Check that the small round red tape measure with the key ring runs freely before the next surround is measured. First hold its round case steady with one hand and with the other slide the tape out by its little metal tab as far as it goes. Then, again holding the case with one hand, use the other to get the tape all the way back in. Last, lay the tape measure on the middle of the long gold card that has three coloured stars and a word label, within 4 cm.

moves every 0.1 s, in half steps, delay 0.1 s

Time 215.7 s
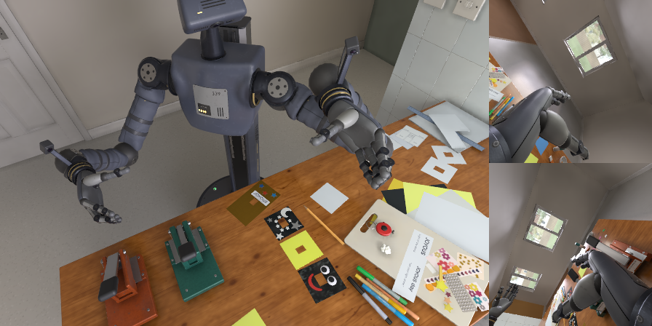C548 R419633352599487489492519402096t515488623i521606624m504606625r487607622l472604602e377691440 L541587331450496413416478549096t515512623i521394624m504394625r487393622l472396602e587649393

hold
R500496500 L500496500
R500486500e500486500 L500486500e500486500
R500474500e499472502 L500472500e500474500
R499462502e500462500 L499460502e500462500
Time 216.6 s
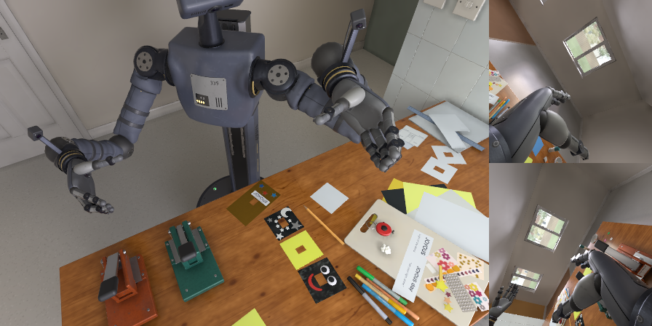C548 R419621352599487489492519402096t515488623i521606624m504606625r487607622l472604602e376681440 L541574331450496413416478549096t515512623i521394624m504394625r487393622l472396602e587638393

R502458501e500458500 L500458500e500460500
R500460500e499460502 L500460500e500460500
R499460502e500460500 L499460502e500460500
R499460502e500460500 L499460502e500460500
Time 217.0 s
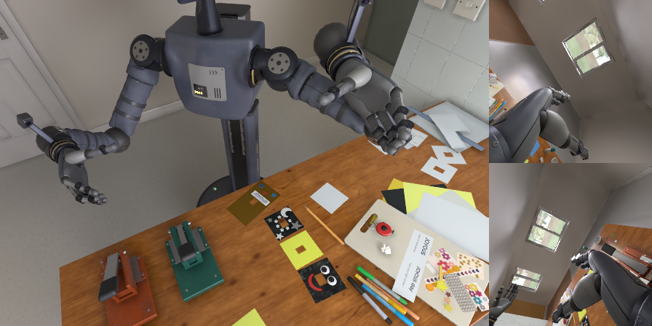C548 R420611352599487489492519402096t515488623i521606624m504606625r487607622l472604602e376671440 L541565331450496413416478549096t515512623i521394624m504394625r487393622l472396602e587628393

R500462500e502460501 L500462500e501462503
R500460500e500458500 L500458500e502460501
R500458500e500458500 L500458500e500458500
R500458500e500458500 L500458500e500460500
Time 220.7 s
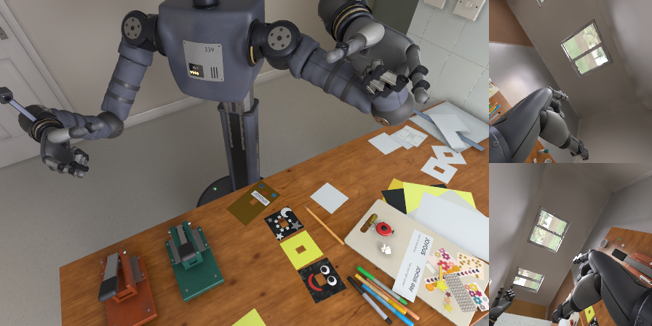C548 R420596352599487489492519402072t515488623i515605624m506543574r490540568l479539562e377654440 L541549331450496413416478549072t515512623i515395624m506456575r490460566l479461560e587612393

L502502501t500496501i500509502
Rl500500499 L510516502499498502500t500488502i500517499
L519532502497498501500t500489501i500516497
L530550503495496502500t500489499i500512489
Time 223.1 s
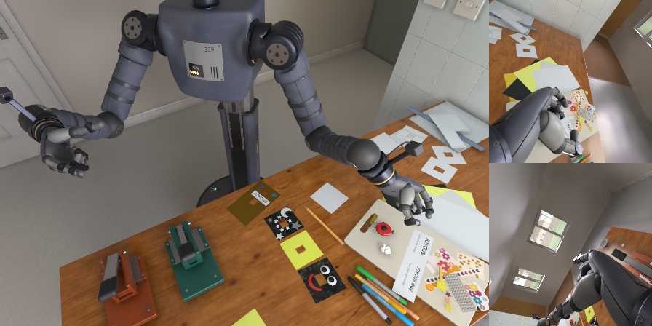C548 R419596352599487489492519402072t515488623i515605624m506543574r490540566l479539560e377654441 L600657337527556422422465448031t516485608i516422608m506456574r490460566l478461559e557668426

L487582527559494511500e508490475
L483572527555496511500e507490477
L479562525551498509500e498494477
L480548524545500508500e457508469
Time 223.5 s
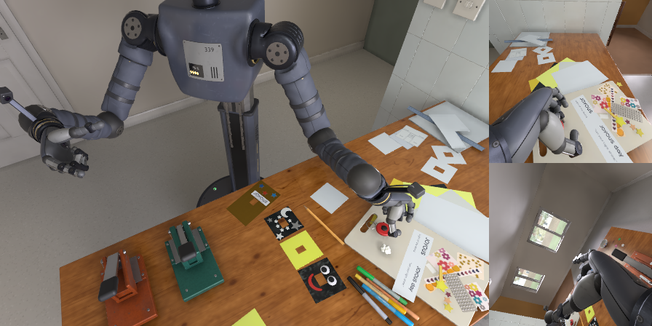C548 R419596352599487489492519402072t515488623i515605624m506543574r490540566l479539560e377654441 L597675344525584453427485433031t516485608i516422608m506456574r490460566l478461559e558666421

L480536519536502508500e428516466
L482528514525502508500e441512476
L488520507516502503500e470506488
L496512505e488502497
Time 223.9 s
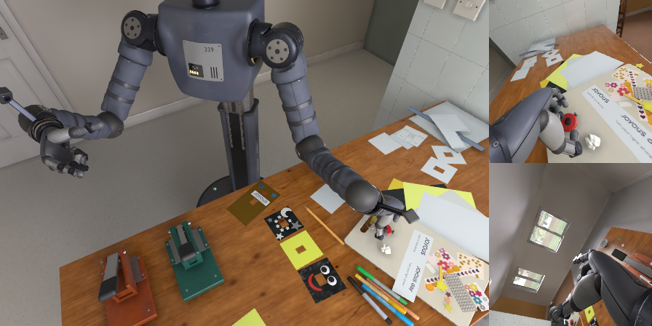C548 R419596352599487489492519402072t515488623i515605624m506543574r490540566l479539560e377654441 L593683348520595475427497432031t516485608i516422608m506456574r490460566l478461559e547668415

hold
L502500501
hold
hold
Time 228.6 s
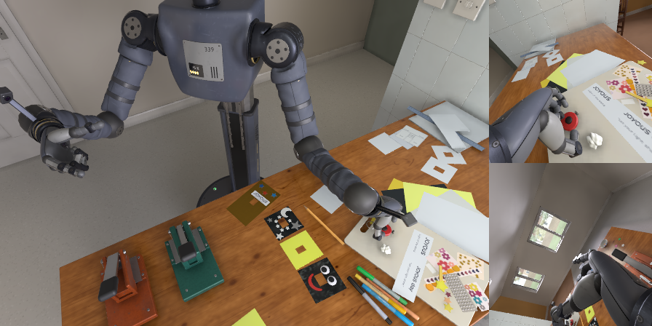C548 R419596352599487489492519402072t515488623i515605624m506543574r490540566l479539560e377654441 L592684348520595476426498432031t516485608i516422608m506456574r490460566l478461559e546668415

L501498503500518500500e495508515
L500498504500528500500
L502496505500536500500
L502496505500546500500
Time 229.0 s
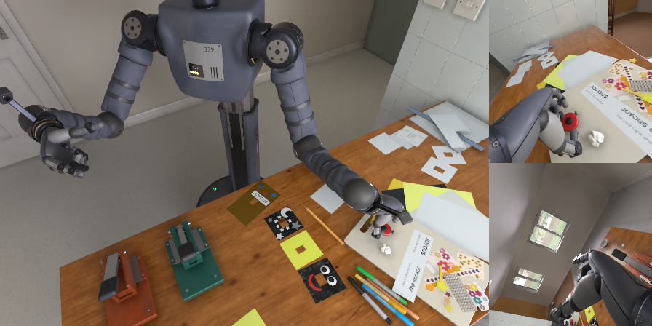C548 R419596352599487489492519402072t515488623i515605624m506543574r490540566l479539560e377654441 L592684349517595474419498442031t516485608i516422608m506456574r490460566l478461559e546670418

L502498505500554500500
L502498505500558500500e535500566
L502496505500558500500
L504498506500560500500
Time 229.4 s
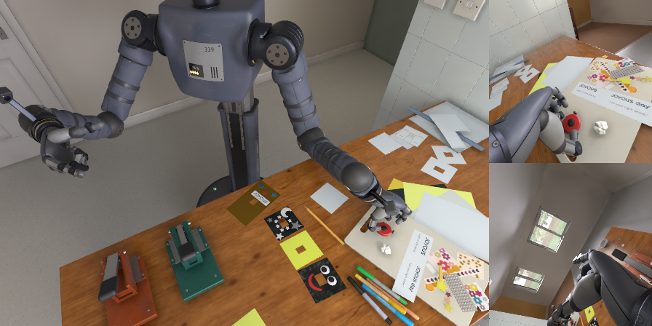C548 R419596352599487489492519402072t515488623i515605624m506543574r490540566l479539560e377654441 L592683350506595470403498477031t516485608i516422608m506456574r490460566l478461559e552671431

L504500506500560500500
L503498504497560501500e544482561
L503498504497560501500
L502500505500560500500
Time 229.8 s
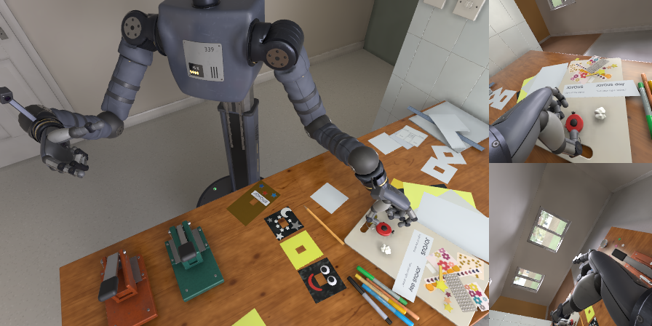C548 R419596352599487489492519402072t515488623i515605624m506543574r490540566l479539560e377654441 L592683351492595470402498522031t516485608i516422608m506456574r490460566l478461559e560668444

L502498505500560500500
L503500504500558500500
L503500504499558502500
L503500504499560502500
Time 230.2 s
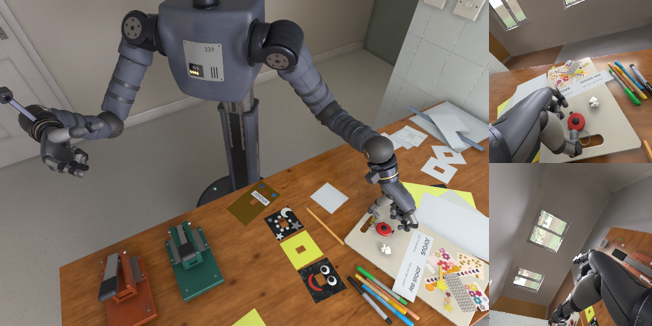C548 R419596353599487489492519402072t515488623i515605624m506543574r490540566l479539560e377654440 L593683352480595477422498562031t516485608i516422608m506456574r490460566l478461559e570662454

L501500503500560500500
L501500503500560500500
L501500503499560502500
L498502504499560502500
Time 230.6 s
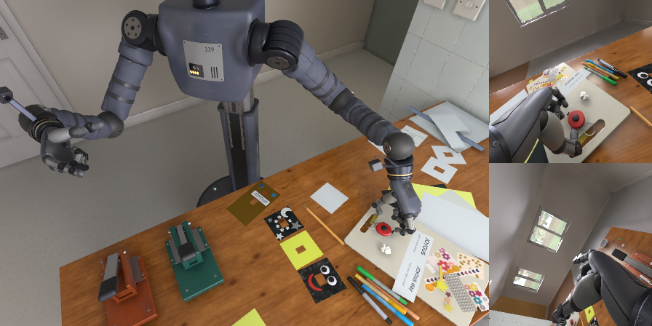C548 R419596353599487489492519402072t515488623i515605624m506543574r490540566l479539560e377654441 L593683353472595488457498590031t516485608i516422608m506456574r490460566l478461559e580653457

L498502504500560500500
L499502502500560500500
L499502502500562500500
L497500501500562500500
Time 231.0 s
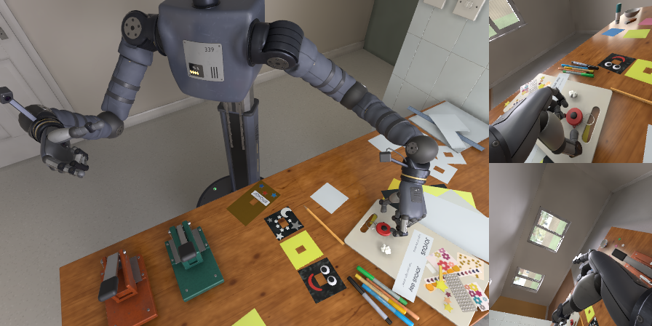C548 R419596353599487489492519402072t515488623i515605624m506543574r490540566l479539560e377654441 L593683354469595502500498600031t516485608i516422608m506456574r490460566l478461559e588646453

L496500503500560500500
L498502504500560500500
L498504504500560500500
L499502502500560500500
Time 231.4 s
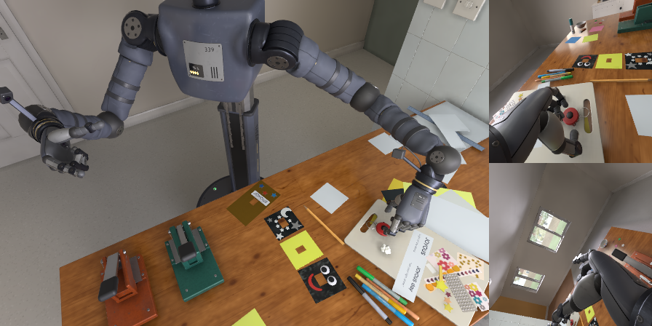C548 R419596352599487489492519402072t515488623i515605624m506543574r490540566l479539560e377654441 L592684355473595516544498590031t516485608i516422608m506456574r490460566l478461559e593640442

L499502502500560500500
L496504503500556500500
L496504503500552500500
L496504503500544500500
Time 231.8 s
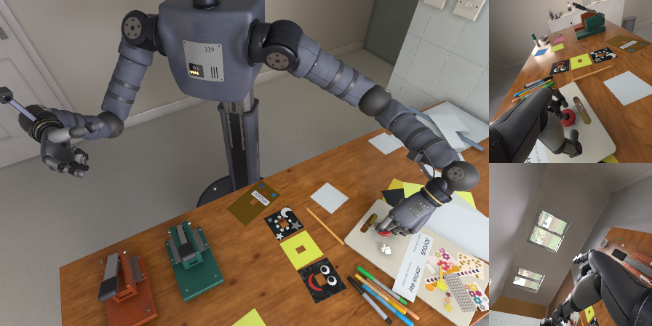C548 R420596352599487489492519402072t515488623i515605624m506543574r490540566l479539560e377654441 L592684356482595526579498562031t516485608i516422608m506456574r490460566l478461559e595634429

L499502502500536500500
L499504502500526500500
L499502502500518500500
L499502502
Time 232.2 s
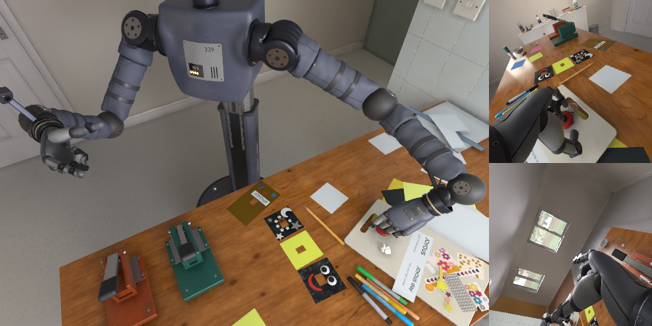C548 R419596352599487489492519402072t515488623i515605624m506543574r490540566l479539560e377654441 L592685356490595529593498538031t516485608i516422608m506456574r490460566l478461559e594631420

L500500500500502500500
hold
hold
hold
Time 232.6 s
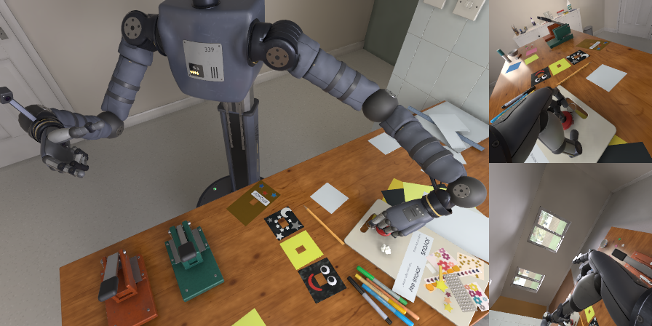C548 R419596352599487489492519402072t515488623i515605624m506543574r490540566l479539560e377654441 L592685356491595530594498534031t516485608i516422608m506456574r490460566l478461559e594631419

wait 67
L500498500500492500500
L501498498500482500500
L503498499500472500500
L503496499500464500500
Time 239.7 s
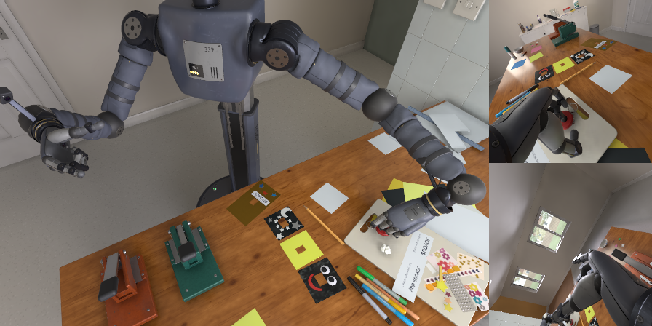C548 R419596352599487489492519402072t515488623i515605624m506543574r490540566l479539560e377654441 L592685356488595529591498542031t516485608i516422608m506456574r490460566l478461559e594632421

L501496498500454500500
L501498498500446500500
L503498499500442500500e499522564
L503498499498440499500
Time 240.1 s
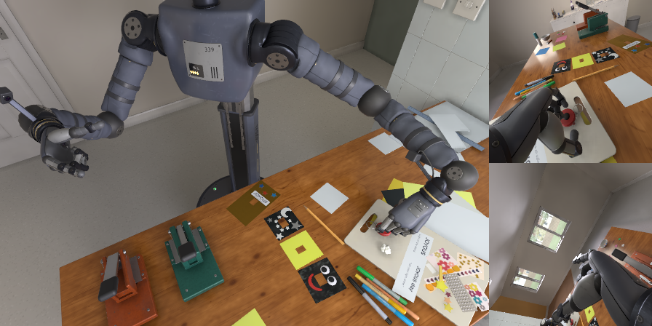C548 R419596352599487489492519402072t515488623i515605624m506543574r490540566l479539560e377654441 L592685355479595523570498572031t516485608i516422608m506456574r490460566l478461559e594636431

L501496498498440499500
L501498498500440500500
L502498496500440500500
L502498496500440500500
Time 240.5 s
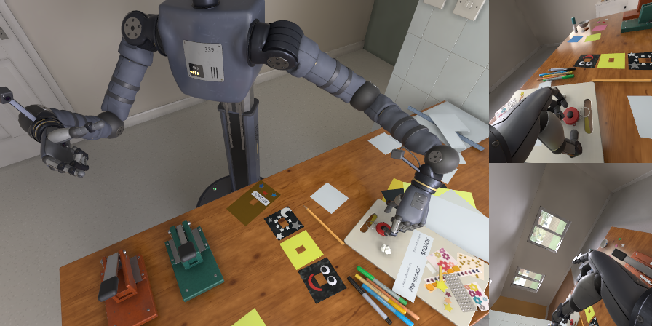C548 R419596353599487489492519402072t515488623i515605624m506543574r490540566l479539560e377654440 L592684354471595511531498595031t516485608i516422608m506456574r490460566l478461559e592641444

L501498498499440502500
L500500500499440502500
L499500497500440500500
L497500496500440500500
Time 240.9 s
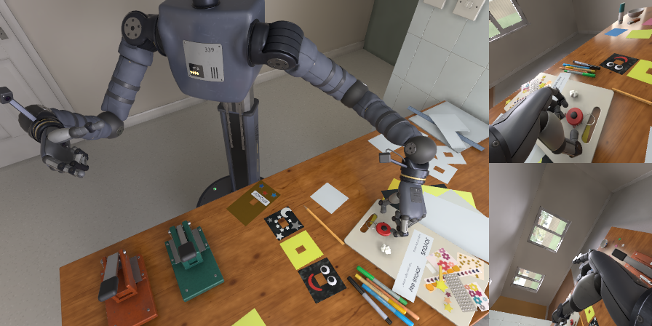C548 R420596352599487489492519402072t515488623i515605624m506543574r490540566l479539560e377654440 L593684354469595497486499599031t516485608i516422608m506456574r490460566l478461559e588645455

L497500496500440500500
L499500497500438500500
L499500497500438500500
L499500497502440501500
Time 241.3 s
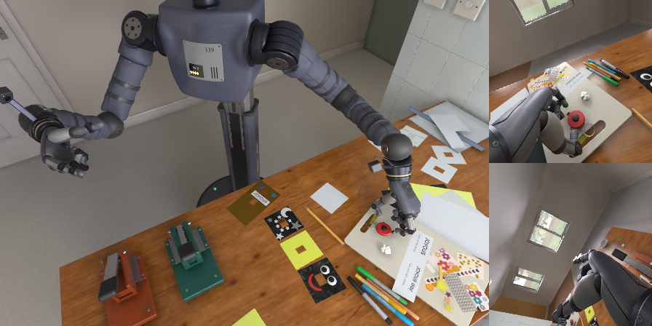C548 R419596352599487489492519402072t515488623i515605624m506543574r490540566l479539560e377654440 L593684352474595483444499583031t516485608i516422608m506456574r490460566l478461559e581652459

L500500496502440501500
L500502496500440500500
L497500496500440500500
L497500496500438500500
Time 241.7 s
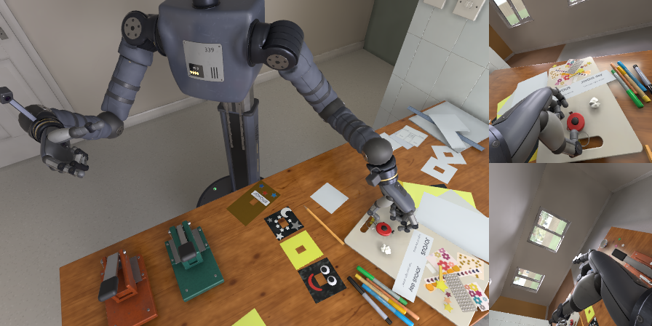C548 R419596352599487489492519402072t515488623i515605624m506543574r490540566l479539560e377654440 L593684351483595473413498550031t516485608i516422608m506456574r490460566l478461559e572661455

L498502495501438498500
L498502495501440498500
L498502495502440501500
L498504495502440501500
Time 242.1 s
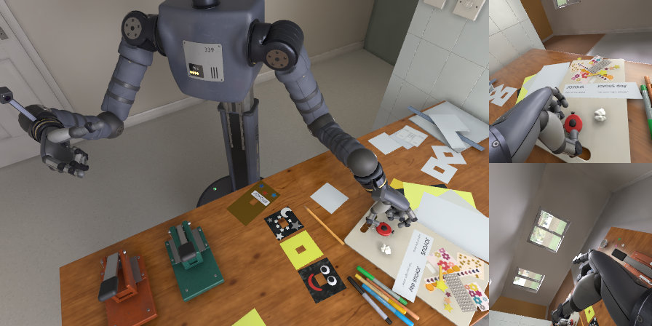C548 R419596352599487489492519402072t515488623i515605624m506543574r490540566l479539560e377654440 L593684350496595468400498506031t516485608i516422608m506456574r490460566l478461559e561668443

L498504495501440498500e467506435
L498502495501440498500
L498502495500444500500
L498504495502448501500e458500435
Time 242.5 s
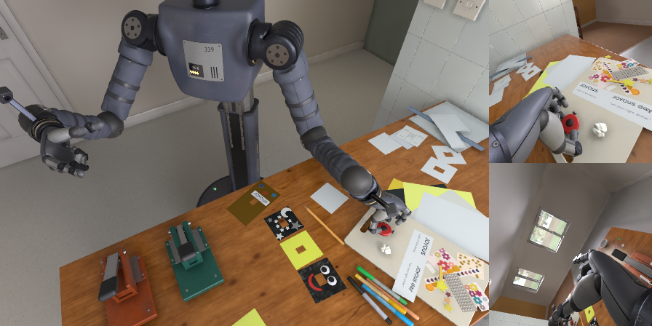C548 R419596352599487489492519402072t515488623i515605624m506543574r490540566l479539560e377654441 L593684349511595470408498462031t516485608i516422608m506456574r490460566l478461559e553670429

L498504495502456501500e451498439
L497504496500464500500e452498448
L498504499500474500500e463496462
L500504500500482500500
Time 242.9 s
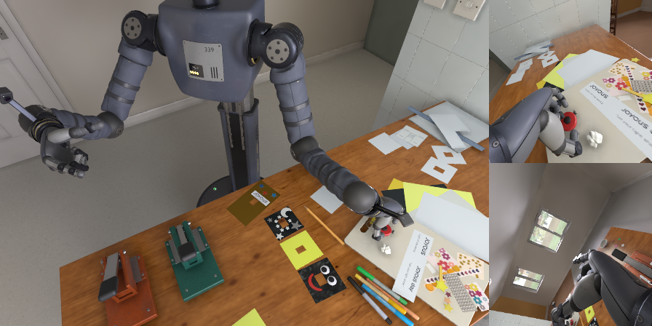C548 R419596352599487489492519402072t515488623i515605624m506543574r490540566l479539560e377654441 L593685348519595475424498435031t516485608i516422608m506456574r490460566l478461559e543670416

Le485498486
L500500500500498500500
hold
hold
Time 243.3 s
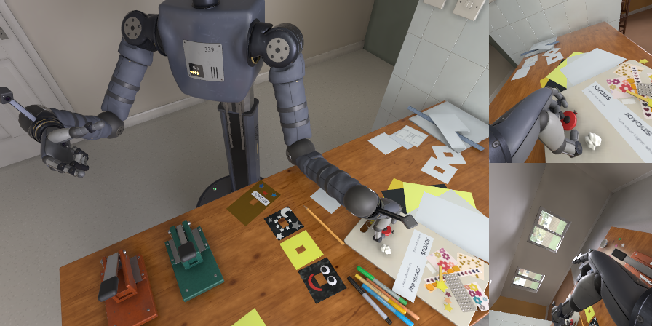C548 R419596352599487489492519402072t515488623i515605624m506543574r490540566l479539560e377654441 L593686348520595476428498431031t516485608i516422608m506456574r490460566l478461559e539669413

hold
hold
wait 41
L500494504500506500500
L499488511500512500500e493506514
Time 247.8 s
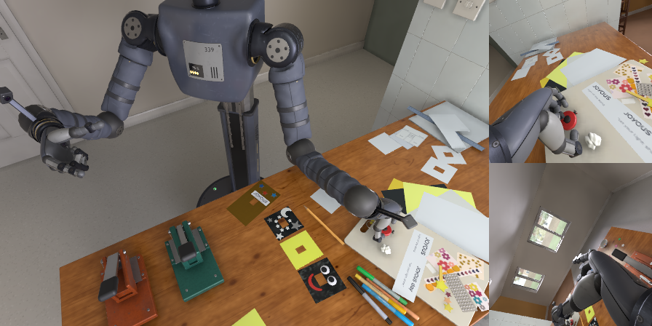C548 R419596352599487489492519402072t515488623i515605624m506543574r490540566l479539560e377654441 L593686348520595476428498431031t516485608i516422608m506456574r490460566l478461559e539669413

L500486518500518500500e485510522
L498490523500522500500e491514533
L500496524500524500500e501514540
L499502521500522500500
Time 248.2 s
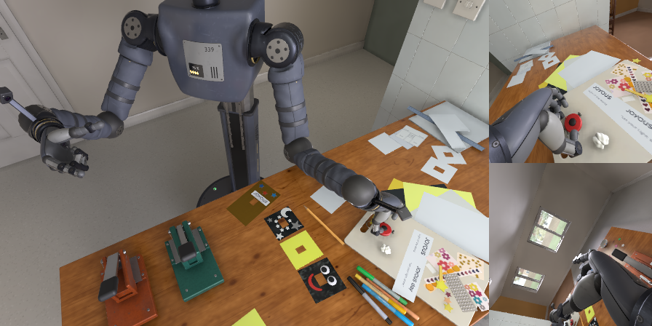C548 R419596352599487489492519402072t515488623i515605624m506543574r490540566l479539560e377654441 L592683351517595474419498441031t516485608i516422608m506456574r490460566l478461559e538671418

L499508515500516500500
L499510511500510500500
L500506504500506500500
hold
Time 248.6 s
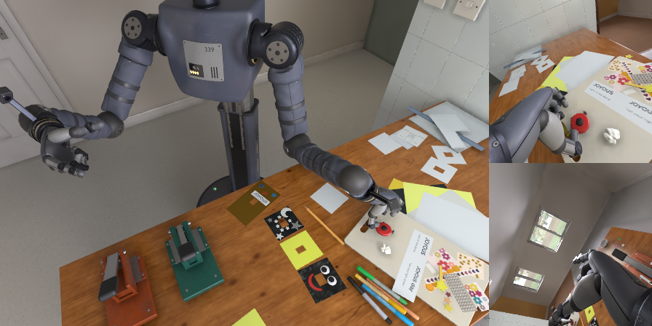C548 R420596353599487489492519402072t515488623i515605624m506543574r490540566l479539560e377654440 L592684355513595472413498452031t516485608i516422608m506456574r490460566l478461559e538673425

hold
hold
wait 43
L501492498500492500500
L502484496500482500500
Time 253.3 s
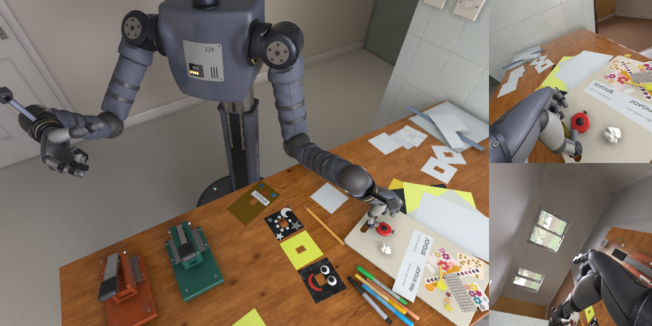C548 R419596352599487489492519402072t515488623i515605624m506543574r490540566l479539560e377654441 L592685355513595472412498452031t516485608i516422608m506456574r490460566l478461559e538673425

L503484495501474498500
L501492494501470498500
L501502494500476500500
L502508496500482500500
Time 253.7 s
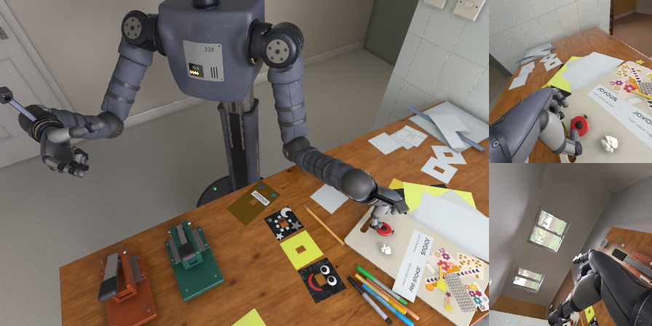C548 R419596352599487489492519402072t515488623i515605624m506543574r490540566l479539560e377654441 L593682354518595475422499438031t516485608i516422608m506456574r490460566l478461559e537672418

hold
hold
hold
hold
hold
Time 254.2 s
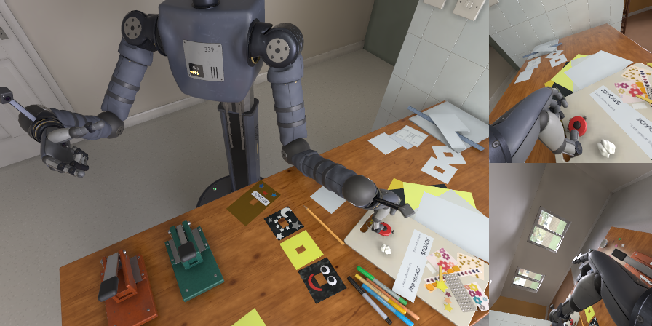C548 R419596352599487489492519402072t515488623i515605624m506543574r490540566l479539560e377654441 L593683354520595476427499432031t516485608i516422608m506456574r490460566l478461559e536671415

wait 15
L498502499500504500500
L494506499502508501500
L491508500501510503500
L496510500
L500510500
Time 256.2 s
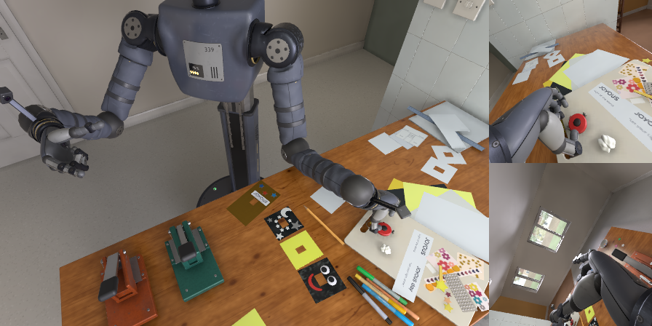C548 R419596352599487489492519402072t515488623i515605624m506543574r490540566l479539560e377654441 L592684353518595476424498436031t516485608i516422608m506456574r490460566l478461559e536671417

L500512500
L500512500
L500512500
L499510502
